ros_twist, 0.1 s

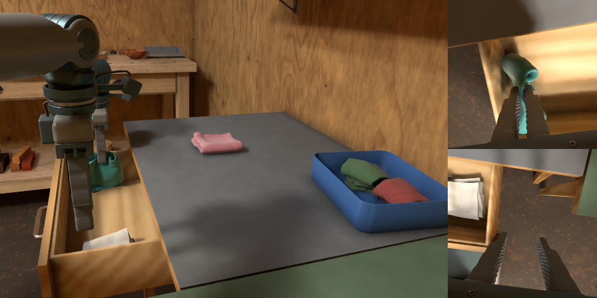R 539 -373 892, 0 0 -100, -1 -100 0, 50. L 578 176 766, 0 12 -99, 0 -99 -12, 10. Base. Camera 566 -939 1203, 31 88 -35, 95 -32 3

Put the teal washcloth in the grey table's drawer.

right_twist: {linear: {x: 0.000, y: 0.000, z: 0.000}, angular: {x: 0.00, y: 0.00, z: 0.00}}
right_gripper: {position: 0.050}
left_twist: {linear: {x: -0.004, y: -0.079, z: -0.029}, angular: {x: 0.04, y: -0.02, z: 0.03}}
left_gripper: {position: 0.008}
cmd_vel: {linear: {x: 0.000, y: 0.000}, angular: {z: 0.00}}
